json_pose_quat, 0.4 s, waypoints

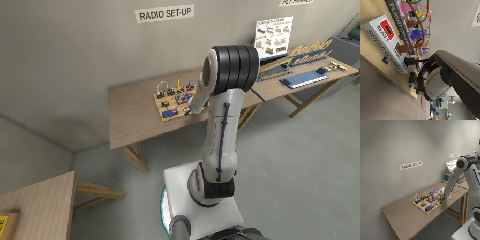R 607 -235 38, 11 -70 -70, 98 -2 18, 0, tips 20 55 154, 26 79 158, 9 64 89, -14 61 80, -31 60 72. Base. Camera 11 138 714, 57 -14 -81, -25 -97 0
{"arm": {"position": [0.607, -0.235, 0.038], "rotation": [0.322, 0.683, 0.621, -0.209], "gripper": 0.000, "thumb": [0.020, 0.055, 0.154], "index": [0.026, 0.079, 0.158], "middle": [0.009, 0.064, 0.089], "ring": [-0.014, 0.061, 0.080], "little": [-0.031, 0.060, 0.072]}, "base": [0.000, 0.000, 0.000]}

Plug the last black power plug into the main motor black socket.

{"arm": {"position": [0.606, -0.235, 0.034], "rotation": [0.320, 0.685, 0.618, -0.213], "thumb": [0.028, 0.078, 0.142], "index": [0.031, 0.056, 0.143], "little": [-0.030, 0.058, 0.073]}}
